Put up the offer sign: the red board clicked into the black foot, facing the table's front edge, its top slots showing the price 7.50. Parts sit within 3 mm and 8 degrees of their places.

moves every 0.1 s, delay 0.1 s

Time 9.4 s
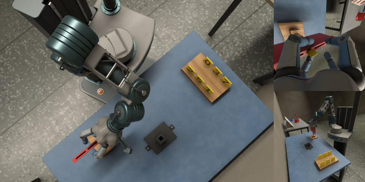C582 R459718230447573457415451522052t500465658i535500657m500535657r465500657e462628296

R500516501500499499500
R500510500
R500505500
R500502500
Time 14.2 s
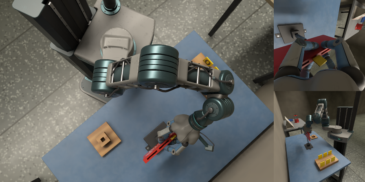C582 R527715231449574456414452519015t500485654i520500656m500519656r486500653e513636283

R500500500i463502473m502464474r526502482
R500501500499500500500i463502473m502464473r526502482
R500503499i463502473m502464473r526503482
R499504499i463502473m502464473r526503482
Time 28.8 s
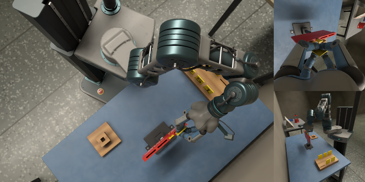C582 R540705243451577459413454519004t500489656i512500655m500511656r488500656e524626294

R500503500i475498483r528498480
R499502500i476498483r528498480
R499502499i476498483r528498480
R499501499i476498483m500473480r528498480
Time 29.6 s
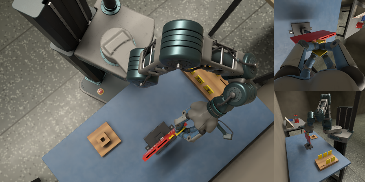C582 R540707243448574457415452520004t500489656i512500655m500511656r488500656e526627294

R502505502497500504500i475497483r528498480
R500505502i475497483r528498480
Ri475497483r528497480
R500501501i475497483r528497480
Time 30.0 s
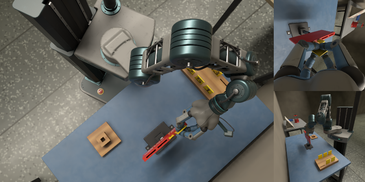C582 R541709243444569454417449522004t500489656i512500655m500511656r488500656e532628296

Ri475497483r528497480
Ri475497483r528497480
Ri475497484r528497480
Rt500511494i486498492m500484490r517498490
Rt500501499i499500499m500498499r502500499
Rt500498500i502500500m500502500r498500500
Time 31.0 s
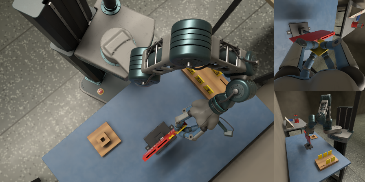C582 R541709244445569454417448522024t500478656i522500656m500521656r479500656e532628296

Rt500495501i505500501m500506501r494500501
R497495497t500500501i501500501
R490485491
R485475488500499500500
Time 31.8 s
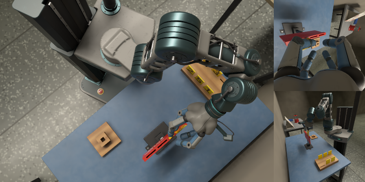C582 R537694241451570448415450513034t500473658i527500657m500527657r473500657e523624301

R530490530500481501500e497498529
R531492529500482500500e496498526
R530494528500482500500e496498522
R530497529500482500500e495499516
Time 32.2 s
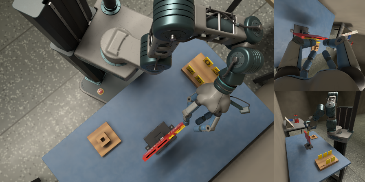C582 R551690254467570437415449489034t500473658i527500657m500527657r473500657e521623313

R529502529500482500500
R526508529501482500500
R521516529501482500500
R515524528501482500500
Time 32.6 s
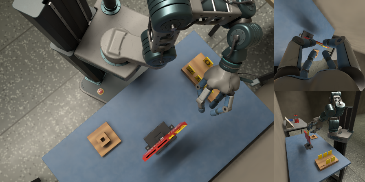C582 R562694267485570430421449466034t500473658i527500657m500527657r473500657e517623317

R511529526501482499500
R508528522501484499500e489501493
R505520515501489500500e497500480
R502513508501493500500e501499475
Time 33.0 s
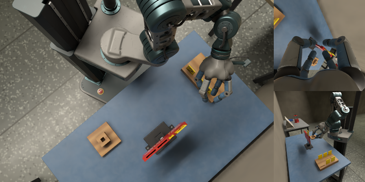C582 R566704276501570428430449450034t500473658i527500657m500527657r473500657e514623317

R500511506502494500500e500499481
R500510507501494500500e499500488
R501510508501494500500e500500492
R501514509501493500500e502500494
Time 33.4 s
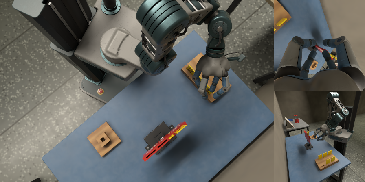C582 R567709279508570429435449443034t500473658i527500657m500527657r473500657e515623310

R502522515501488500500e503501496
R504530521501484500500e504503502
R504534524501482500500e504505509
R504535525501482501500e503507514
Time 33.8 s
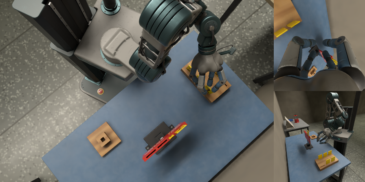C582 R569721288523570433450450430034t500473658i527500657m500527657r473500657e517624311

R504534524502482501500e503509516
R505534522502482500500e503510518
R505531519502483500500e502512517
R504527515502486500500e500513514
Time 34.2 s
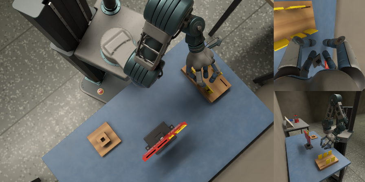C582 R571734296538571440467450420034t500473658i527500657m500527657r473500657e519628318

R501520509501490500500e500511511
R501514505501494500500e500508506
R501507502501497501500
hold
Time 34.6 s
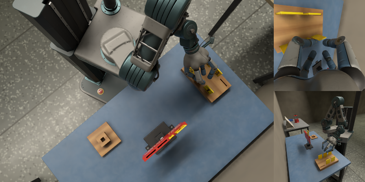C582 R572742300545571446478450416034t500473658i527500657m500527657r473500657e519633323

hold
hold
R501508501
R502517502500500499500e504514511
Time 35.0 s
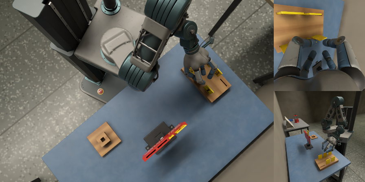C582 R572744300544572447479451416034t500473658i527500657m500527657r473500657e520634324

R502524502e506520514
R499525500e505521512
R500522500
R500516500
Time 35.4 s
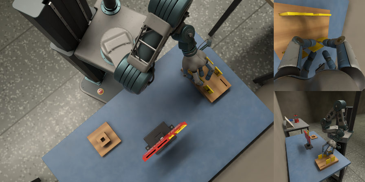C582 R572753301545571446478450416034t500473658i527500657m500527657r473500657e522641328

R500510500
R500505500
R499502500
hold
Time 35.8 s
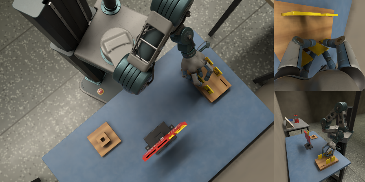C582 R572757301545571447478451416034t500473658i527500657m500527657r473500657e524645331

hold
R500500500
Rt500506500i494500500m500495500r505500500
Rt500512500i488500500m500489500r511500500
Rt500512500i488500500m500489500r512500500
Rt500506500i495500500m500490500r510500500
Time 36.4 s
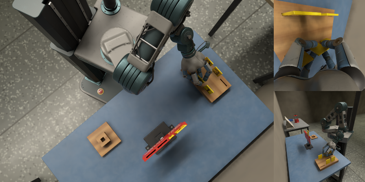C582 R572757301545571447478451416020t500482658i520500658m500520657r479500657e524645331

Rt500504500i495500500m500495500r505500500
Rt500505498i494500497m500495497r505500497
Rt500513493i481500490m500484490r517500490
Rt500519488i473500482m500474482r526500482
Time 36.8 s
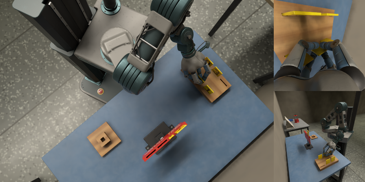C582 R572757301545571447478451416008t500487658i514500657m500514657r486500657e524645331

Rt500516490i478500486m500478486r522500486
Rr522500486
Rt500517489i476500484m500476484r525500483
Rt500518489i475500483m500475483r527500482
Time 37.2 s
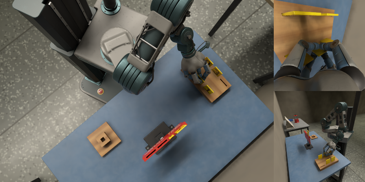C582 R572757301545571447478451416004t500489656i511500655m500511655r488500656e524645331

Rt500519488i475500482m500475482r527500481
R500499500i474500482m500474482r528500480
R500492500
R500483499
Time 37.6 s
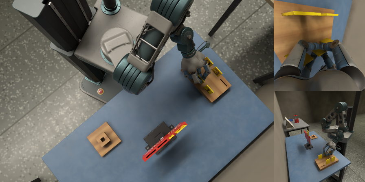C582 R572756301545571447478451416003t500489656i511500655m500511655r488500655e524645331

R499474498500502500500
R497468494500506500500
R490463485501512501500
R483461476501516501500
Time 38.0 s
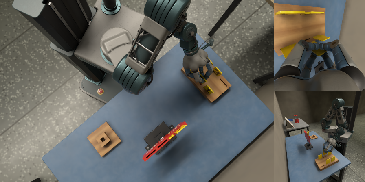C582 R571744299542572444473451417004t500489656i511500656m500512655r488500655e519637324

R478462471501518501500
R477464471500519501500m499474482r527500481
R476467471500520501500
R476469471500520500500
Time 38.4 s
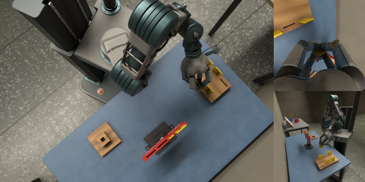C582 R560726285523574436450453427004t500489656i511500656m500512655r488500656e508627306

R476470471500520500500
R476471471500520501500
R477472471501519501500
R477473471501519500500
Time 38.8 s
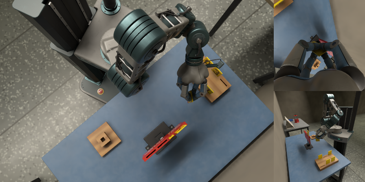C582 R550715274506575434434453441004t500489656i511500656m500512655r488500656e502625299

R476474471500520500500t500518488m499474482
R477475471500520500500m499474482
R477475470500519500500m499474482
R477477471500518500500t500519488i473499481m499474482r528499480
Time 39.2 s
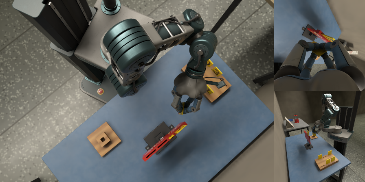C582 R540704261488576437420455461004t500489656i511500656m500512655r488500655e496623292

R483483478499514500500i472499480m499473481
R490490486499509501500m499473481
R493493490499505501500i472499480m498473481
R494493490499505500500i472499480m498473481
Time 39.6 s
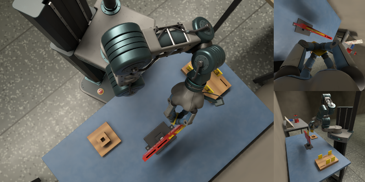C582 R533697252476577441414455476004t500489656i511500656m500512655r488500655e494623290

R494493489499505500500i472499480m498473481
R495494489500505500500i472499480m498473481r528499480
R494494490500505500500m498473481r528499480
R487490483500509500500i472499480m498473481r528499480
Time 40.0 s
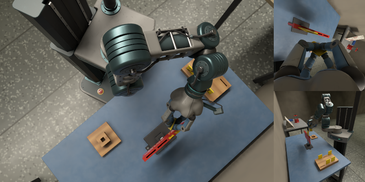C582 R530694248472577443412455483004t500489656i511500656m500512655r488500655e494623290

R480485471500515500500i472499480m498473481r528499480e508503530
R480492461501518499500i472499480m498473481r528499480e520506532
R480498456500522500500i472499480m498473481r528499480e531504525
R482508461500524500500t499519488i472499480m498473481r528499480
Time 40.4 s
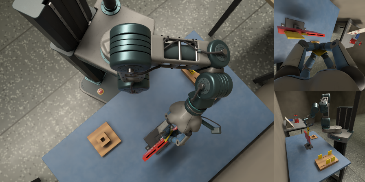C582 R526693238464578449411456495004t500489656i511500656m500512655r488500655e496623291

R490525471500521499500t499519488i472499480m498473481r528499480
R503528487499512499500t499519488i472499480m498473481r528499480
R505520499499505500500t499519488i472499480m498473481r528499480
R502511502t499519488i472499480m498473481r528499480
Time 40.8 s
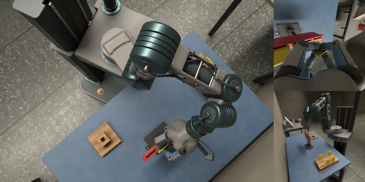C582 R523702228452578460412456518004t500489656i511500656m500512655r488500655e512624291

Rt499519488i472499480m498473481r528499480
Rt499519488i472499480m498473481r528499480
Rt499519488i472499480m498473481r528499480
Rt499519488i472499480m498473481r528499480
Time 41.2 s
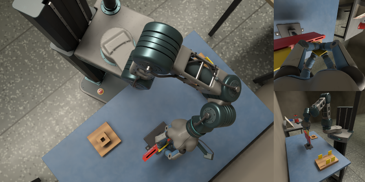C582 R524703228452578460412456518004t500489656i511500656m500512655r488500655e512624291

R500502500500500499500t499519488i472499480m498473481r528499480
R500504501499500498500t499519488i472499480m498473481r528499480
R500505501499500498500t499519488i472499480m497473482r528499480
R500505500t499519488i472499480m497473481r528499479
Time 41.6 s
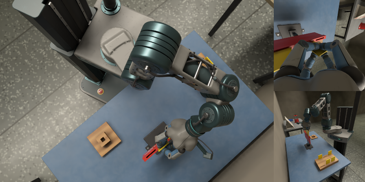C582 R524705229454579459411458518004t500489656i511500656m500512655r488500655e510624291

R500504500t499519488i472499480m497473481r528499479
R499503500t499519488i472499480m497473481r528499480
R499501499t499519488i472499480m497473481r528499480
R499500498t499519488i472499480m497473481r528499480
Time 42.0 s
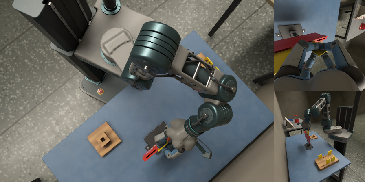C582 R523706228454579459411458518004t500489656i511500656m500512655r488500655e510624291

R499501499t499519488i472499480m497473481r528499480
R501502501498500503500t499519488i472499480m497473481r528499480
R503503502496500505500t499519488i472499480m497473481r528499480
R504504503495500505500t499519488i472499480m497473481r528499480
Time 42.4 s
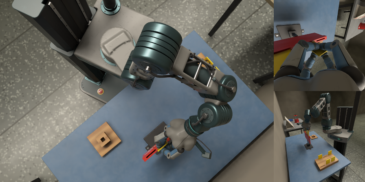C582 R523707228452577458412456519004t500489656i511500656m500512655r488500655e511624291

R503504503496500504500t499519488i472499480m497473481r528499480
R502504501498500503500t499519488i472499480m497473481r528499480
R502504500t499519488i472499480m497473481r528499480
Rt499519488i472499480m497473481r528499480
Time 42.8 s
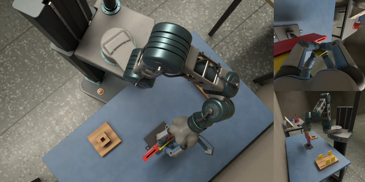C582 R524708229448572454415452521004t500489656i511500656m500512655r488500655e517625291

Rt499519488i472499480m497473481r528499480
Rt499519488i472499480m497473481r528499480
Rt499519488i472499480m497473481r528499480
Rt499519488i472499480m497473481r528499480
Rt499519488i472499480m497473481r528499480
Rt499519488i472499480m497473481r528499480
R501501499t499519488i472499480m497473481r528499480
Rt499519488i472499480m497473481r528499480
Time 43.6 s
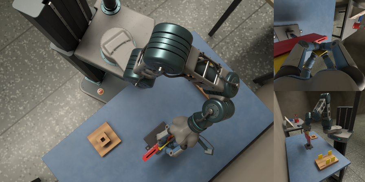C582 R525709229448572454415452521004t500489656i511500656m500512655r488500655e518625291

Rt499519487i472499479m497473481r528499479
Rt499519487i472499479m497473481r528499479
Rt499519488i473499481m497474482r527499481
Rt500509495i486499492m498487493r514499492
Rt500499500i501500500m500501500r499500500
Rt500498500i502500500m500502500r498500500
R500500500t500496500i504500500m500504500r496500500
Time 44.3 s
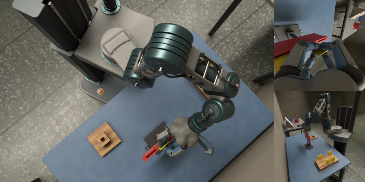C582 R525709229448572454415452521008t500487656i514500656m500514656r486500656e518625291

Rt500488500i512500500m500512500r488500500
Rt500485501i514500501m500514501r486500501
Rt500490501m500510501r490500501
Ri505500501m500504501r496500501
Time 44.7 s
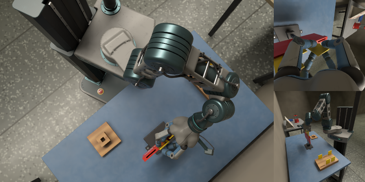C582 R525709229448572454415452521032t500474657i525500657m500525656r475500657e518625291

R495493496
R488482490i499500500
R485473488500499500500i499500500
R488467491500496500500
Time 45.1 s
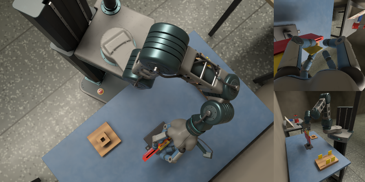C582 R522704226448572454415452521035t500473657i527500657m500527657r473500657e515624291

R503470506499492500500
R521480524499487501500
R534488536499484501500e499499524
R538491539500484501500e504500529
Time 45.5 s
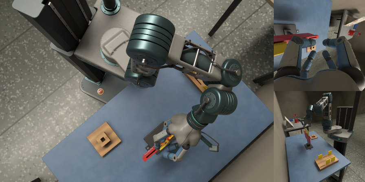C582 R526693231456572447412453508035t500473657i527500657m500527657r473500657e508623296

R537493539500484501500e506501532
R537495539500483501500e505501532
R537497539500483501500e504501532
R536499539500483501500e504501527
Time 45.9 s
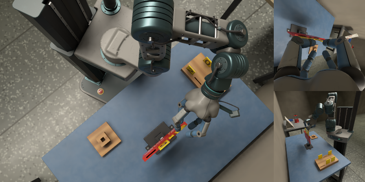C582 R542690248470572437413452486035t500473657i527500657m500527657r473500657e509623309

R535502541500483500500
R533506541500483500500
R531511541500483500500
R529516541501483501500
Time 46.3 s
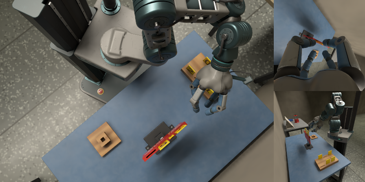C582 R557692266487571431420451465035t500473657i527500657m500527657r473500657e510624318

R526520541501483501500
R523524541500483500500
R517523534501486500500e506499497
R511518523501490500500e510499482
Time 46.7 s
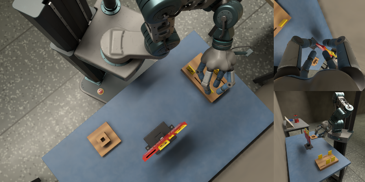C582 R569702286506571430433450445035t500473657i527500657m500527657r473500657e512624323

R507514514501493500500e510499480
R505512513501494500500e509499487
R505512515501494500500e508499493
R507516517501492500500e509499498
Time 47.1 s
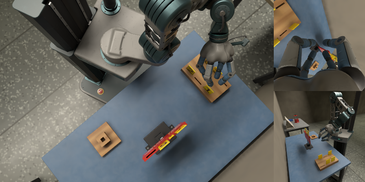C582 R572708292513571431439450438035t500473657i527500657m500527657r473500657e517623317

R510525525501488500500e513501506
R513533534500484500500e517503515
R513536537500483500500e517506521
R512537536501483500500e514509525
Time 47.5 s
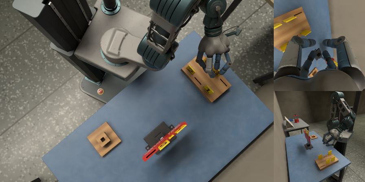C582 R577719304525570433452450428035t500473657i527500657m500527657r473500657e523624321

R511539534501483501500e512514527
R510537532501483501500e509517526
R509533526501486500500
R507526519501489500500
